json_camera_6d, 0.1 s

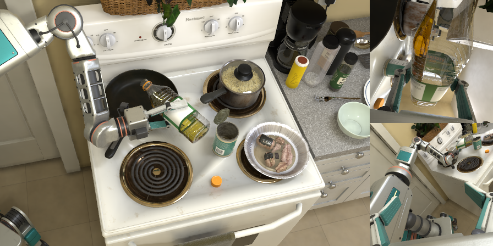R -495 279 768, 18 -53 83, 86 50 14, 144. L -13 -36 1349, 94 -25 24, 7 -55 -83, 75. Camera 2185, 7 -54 -84
{"right": {"position": [-0.495, 0.279, 0.768], "rotation": [0.483, -0.686, -0.544, 0.857, 0.497, 0.136], "gripper": 0.144}, "left": {"position": [-0.013, -0.036, 1.349], "rotation": [-0.338, -0.799, 0.497, 0.070, -0.548, -0.833], "gripper": 0.075}}

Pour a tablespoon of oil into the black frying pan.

{"right": {"position": [-0.495, 0.279, 0.768], "rotation": [0.483, -0.686, -0.544, 0.857, 0.496, 0.136], "gripper": 0.144}, "left": {"position": [-0.013, -0.038, 1.346], "rotation": [-0.339, -0.791, 0.510, 0.054, -0.557, -0.829], "gripper": 0.072}}
